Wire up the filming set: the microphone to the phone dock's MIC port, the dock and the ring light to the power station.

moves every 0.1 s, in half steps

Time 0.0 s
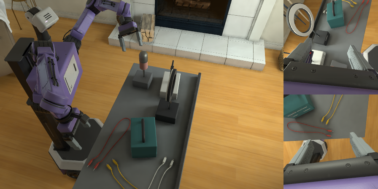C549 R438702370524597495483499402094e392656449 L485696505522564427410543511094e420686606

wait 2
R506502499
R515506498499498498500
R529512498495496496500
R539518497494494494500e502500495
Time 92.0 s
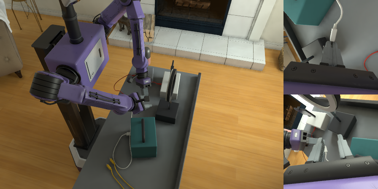C549 R505731438553563556537543417036e420639382 L501756463512587453452547574003e484636532

L501500502
hold
hold
hold
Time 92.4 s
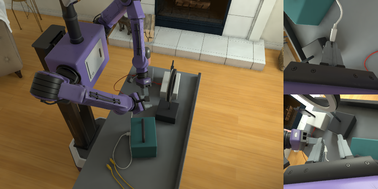C549 R505731438554563556537543417036e420639382 L502756463512587453452547574003e484636532

hold
R503502521506504503500 L500512516499508498500
R504504544514506508500 L501522534498516497500
R504508569522510511500 L510520551494526494500
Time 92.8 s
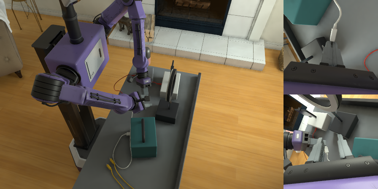C549 R505731441553562558535546418036e422640380 L501758466511587452456548576003e487638535

R503508580527510512500 L527502558492530493500
R499504585533512514500 L544468551488528495500
R493496582536510515500 L554436539486524496500
R487492571535508513500 L556418522482520496500
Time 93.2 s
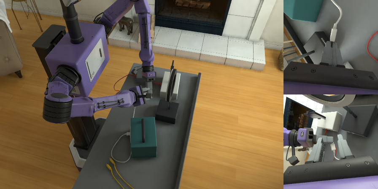C549 R506732456552555565525563427036e427658369 L508754475505583444471554579003e492641554

R486492561531508510500 L550416511480516497500
R494500551523506505500 L541430505482512501500
R505506543515506503500 L533444502485510502500
R508506527 L520468498
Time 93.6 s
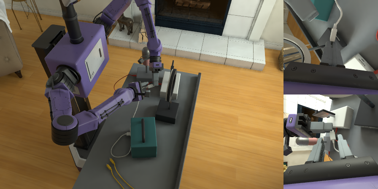C549 R504732466553547571518575436036e429679363 L516740476500576435478563574003e489642568

R505504513504502500500 L508486498
hold
hold
hold
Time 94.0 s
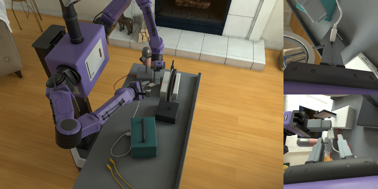C549 R505733468553546571518576438036e430682363 L517738476499575434479564574003e489642569

R510506510
R521512521502500499500
R524518528
R522518527 L500500500498500501500
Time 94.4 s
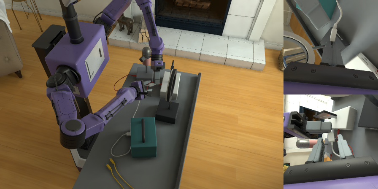C549 R508734471553545572518577438036e434685364 L517738476499575434479564574003e489642569

R516514521
R511510517
hold
R502502503
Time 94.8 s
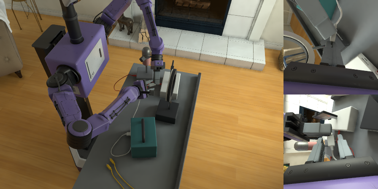C549 R510737474553545572518577438036e439689366 L517738476499575434479565573003e489643570

hold
R500500500500500500464
hold
hold
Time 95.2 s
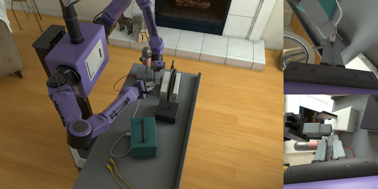C549 R510737474553545572518577438017e439689366 L517738476499575434479565573003e489643570

hold
hold
L500498500
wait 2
R500500500
hold
L500500500500500500515
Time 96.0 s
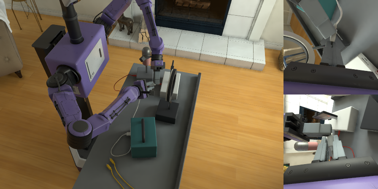C549 R510737474553545572518577438017e439689366 L517738476499575434479565573006e489643570

hold
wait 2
R498500501499500498500 L502498503
R496512505493502499500 L509488513
R491526509486504499500 L523476526501500502500
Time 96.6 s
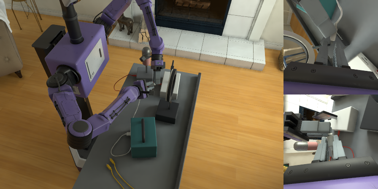C549 R510737474554546571518576437017e439689366 L518738477499575434479565573018e489642570

R495544521477506499500 L545464539504500507500
R505556529471508498500 L565460547508500514500
R512564539466512501500 L584464545514500522500
R516566541463514500500 L596476536518500529482
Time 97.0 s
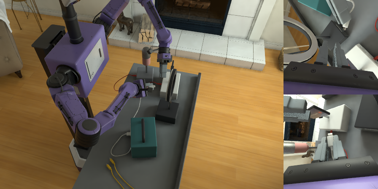C549 R510746479557556560516564425017e447694371 L528731484494577437474560576018e487641571

R513562543462516501500 L601494526519498535500
R507560542462516501500 L597512519519496538500
R504556544462518501500 L586536514519494538500
R502554545462520501500 L573558512518494536500
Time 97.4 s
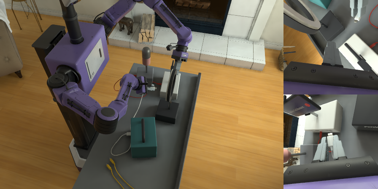C549 R512758487562569539507544411017e463694387 L546732488476581446461542581000e497648559

R502552545462522498500 L554578511519494535500
R504554544462522498500 L537592514519492535500
R509554541464522497500 L515596519519492535500
R511550537466522496500 L497596524519492535500
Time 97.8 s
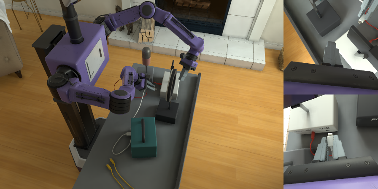C549 R514768495566574513494522403017e475693411 L554748491459579455449522583000e507667548

R514546533469522494500 L481588527518494533500
R514540529471520493500 L472580524516496530500
R513532523477516495500 L471566518510496522500
R510522517482510496500 L475554509506496515500
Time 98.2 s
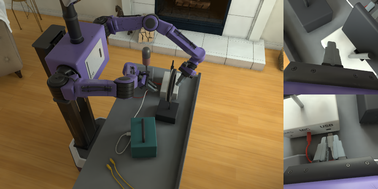C549 R516776500569572490482504402017e477695432 L550763495446574461444503583000e511682543

R508514510490506499500 L485538502
R502506503 L493524499
L499514498
L500512500
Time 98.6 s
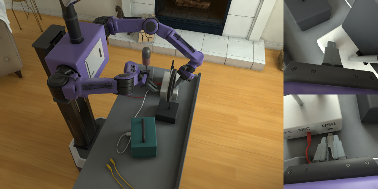C549 R517777502569571485480500402017e477696437 L548768496444573461443500582000e511685543

hold
L500514500
hold
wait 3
R506502499
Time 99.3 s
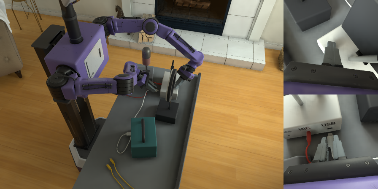C549 R517777502569571486480500402017e477696437 L548768496444573461443501582000e511686543

hold
hold
hold
R511500499 L500516500
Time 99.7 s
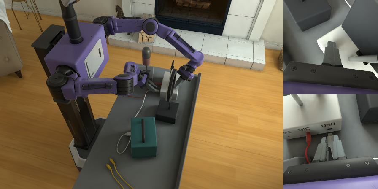C549 R517777501569571486480500402017e477697437 L548768496444573461443501582000e511686543

R519500497 L500518500
R524500494 L500520500
R522502495
R522502495 L500522500
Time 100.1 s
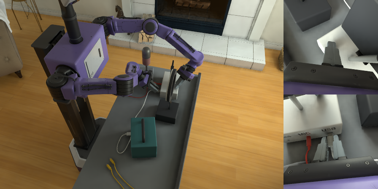C549 R520777500569571486480500402017e477697436 L548768496444573461443501582000e511686543

R521502497
R523502496499498498500
R528502496
R534504495500500496500
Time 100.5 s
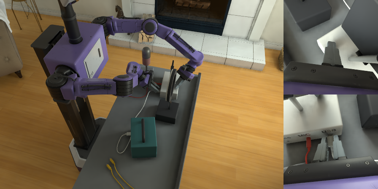C549 R521777500569571486480499402017e477697435 L548768496444573461443501582000e511687543

R537504493501500493500
R536504494
hold
R529502495500500496500
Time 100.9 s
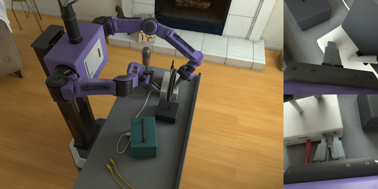C549 R522777500569570486480500402017e477697435 L548768496445573461443501582000e511687543

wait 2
R520502498 L500516500
R511502499 L500512500
R505502502501500497500
R501502502500500500500
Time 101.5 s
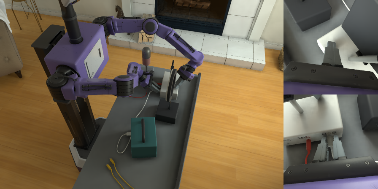C549 R522777500570570486480500402017e477697435 L548768496444573461443501582000e511686543

R499502503
hold
hold
R503502501
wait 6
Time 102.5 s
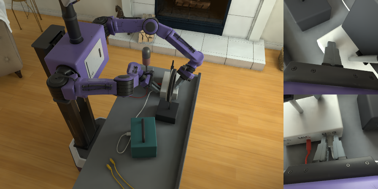C549 R522777500570570486480500402017e477697435 L548768496444573461443500582000e511686543

hold
R503502501500500500514
hold
hold
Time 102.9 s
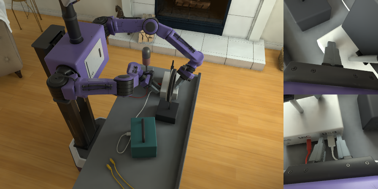C549 R522777500570570486480500402031e477697436 L548768496444573461443501582000e511686543

R494490497501498502500 L505496502
R479472495503494501500 L512472505500498500500
R470458487502484499500 L520440503498492497500
R465452478502472495500 L523412496497486495500
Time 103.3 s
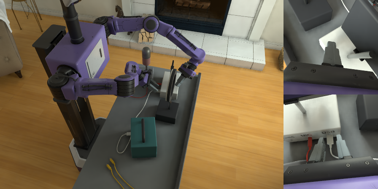C549 R519772499571570491486501401031e477693432 L550762496445573459441501581000e511683544

R467456466502462495500 L519394489498480492500
R472462458502458495494 L513386482498474492500
R477470454502456495500 L497386479500470491500
R478476453502456495500 L475392480498466492500
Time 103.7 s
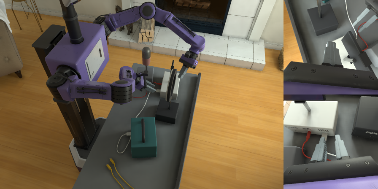C549 R514765491573567511513502401025e476686416 L552741493457575450429505570000e507666550

R477478454502456495500 L446406482498464492500
R477480454503456496500 L420424480499464494500
R477478454503456496500 L404452471500464496500
R476480452501456497500 L396480461499466498500
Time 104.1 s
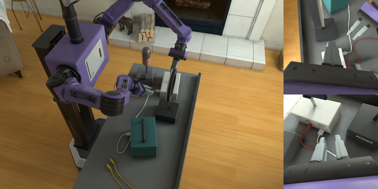C549 R510762484570566529537502407025e468682396 L540729490471576442416509554000e494644558

R475480450500456496500 L398504447500466500500
R472482449498456497500 L403520437500466500500
R467480449498456497500 L414530427501466502500
R464478447497456499500 L425536418501468502500
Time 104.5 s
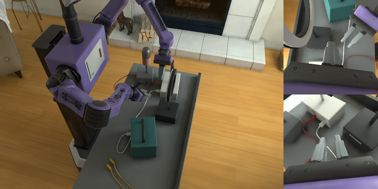C549 R504757474559564549564500423025e456677380 L521732477486577437406509532000e485635558

R461476442497454499500 L434538411501468502500
R456476437497454499500 L443540406500468500500
R452474433496454497500 L448542401500468500500
R444472428496456497500 L453542398498468501500
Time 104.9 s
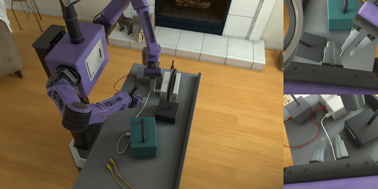C549 R495753462544564563583497444025e440667371 L510740460499577436401509513000e486635549

R442470420496456497500 L456540401499468503500
R439472415495456498500 L461538405499470503500
R438476409495456498500e415444499 L467532415498474501500
R437480402493456499500e418460500 L475526429498480501500
